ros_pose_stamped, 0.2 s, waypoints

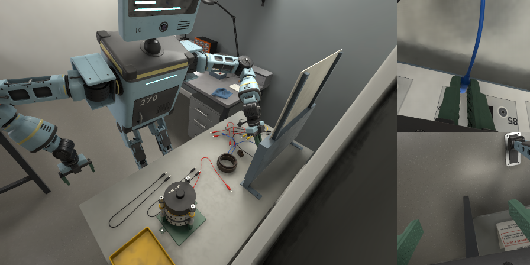R 30 -447 716, -1 2 -100, 0 100 2, 110. L 567 346 868, 56 0 -83, -1 100 -1, 10. Base. Camera 809 -444 1563, -50 56 -66, 69 72 9
right_pose: {position: {x: 0.0298, y: -0.4466, z: 0.7159}, orientation: {x: 0.001, y: -1.000, z: -0.010, w: 0.004}}
right_gripper: {position: 0.1100}
left_pose: {position: {x: 0.5669, y: 0.3465, z: 0.8681}, orientation: {x: -0.005, y: 0.957, z: -0.004, w: 0.291}}
left_gripper: {position: 0.0103}
base: {forward: 0.0000, left: 0.0000, turn_left: 0.000}

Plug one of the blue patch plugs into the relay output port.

right_pose: {position: {x: 0.0297, y: -0.4467, z: 0.7158}, orientation: {x: 0.001, y: -1.000, z: -0.010, w: 0.004}}
left_pose: {position: {x: 0.5688, y: 0.3454, z: 0.8673}, orientation: {x: -0.006, y: 0.957, z: -0.004, w: 0.291}}
left_gripper: {position: 0.0000}
base: {forward: 0.0001, left: 0.0000, turn_left: 0.000}
